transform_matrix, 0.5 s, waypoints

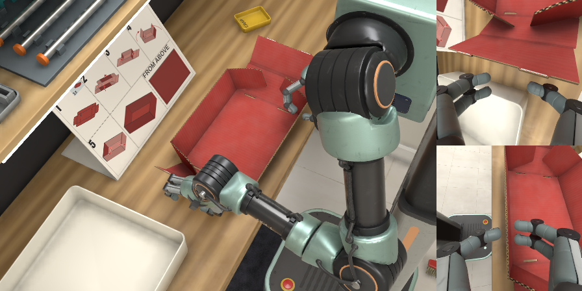R 249 -86 88, 19 65 -73, 98 -5 21, 17, tips 0 -20 129, 12 15 130, -12 14 130. L 363 273 119, 42 -11 -90, -91 -8 -41, 52, tips 0 35 133, 12 -35 134, -12 -34 134. Base. Camera -25 732 1202, 31 -48 -82, -88 -47 -5
right matrix: -0.103 0.976 0.191 0.249 0.755 -0.048 0.653 -0.086 0.647 0.212 -0.732 0.088; gripper: 0.017; thumb: 0.000 -0.020 0.129; index: 0.012 0.015 0.130; middle: -0.012 0.014 0.130
left matrix: 0.033 -0.909 0.416 0.363 -0.991 -0.085 -0.105 0.273 0.131 -0.408 -0.903 0.119; gripper: 0.052; thumb: 0.000 0.035 0.133; index: 0.012 -0.035 0.134; middle: -0.012 -0.034 0.134
base: 0.000 0.000 0.000

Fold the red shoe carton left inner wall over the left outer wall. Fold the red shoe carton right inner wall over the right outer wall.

right matrix: 0.036 0.949 0.314 0.256 0.887 -0.176 0.428 -0.164 0.461 0.263 -0.848 0.159; gripper: 0.053; thumb: 0.000 -0.036 0.132; index: 0.012 0.035 0.134; middle: -0.012 0.034 0.134
left matrix: 0.197 -0.944 0.263 0.402 -0.965 -0.235 -0.121 0.278 0.176 -0.230 -0.957 0.114; gripper: 0.053
